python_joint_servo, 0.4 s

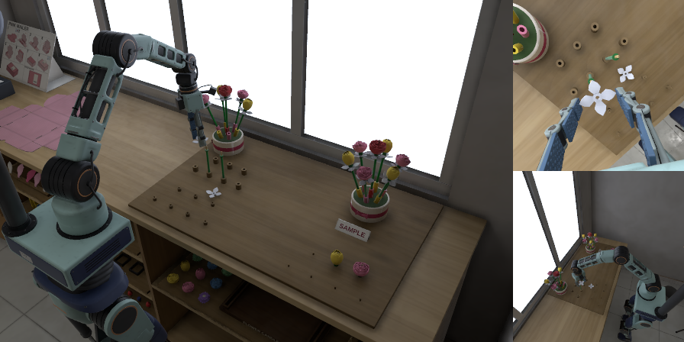R joints -11 42 -1 82 -7 58 43, 591 69 202, -2 -12 -99, -49 -86 11, 62. Torso joints 432. Base. Camera -507 -971 1152, 65 47 -60, 56 -83 -3
arm.servo_j([-0.190, 0.741, -0.018, 1.430, -0.117, 1.015, 0.755])
arm.gripper.move(0.062)
torso.move(0.432)
base.move(0.000, 0.000, 0.000)

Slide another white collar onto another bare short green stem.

arm.servo_j([-0.199, 0.793, -0.047, 1.378, -0.116, 0.996, 0.820])
arm.gripper.move(0.059)
